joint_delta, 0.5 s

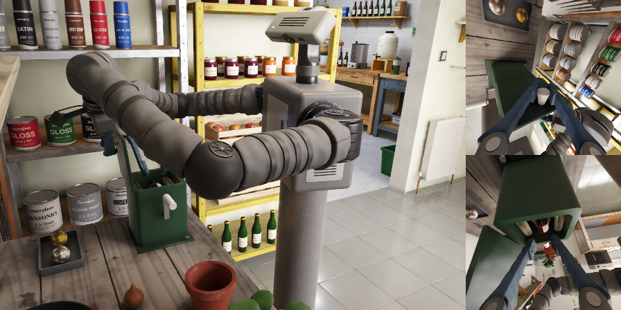R joints 77 34 -68 105 -94 84 118, 458 31 1077, -18 68 -71, -97 -26 -1, 34. L joints 89 35 -65 88 -102 100 41, 569 53 1157, 1 -59 -81, 26 -78 57, 15. Camera 450 990 1452, -20 -92 -33, -98 21 2

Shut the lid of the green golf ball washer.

R477621571438626580310526 L500502500501500501498485
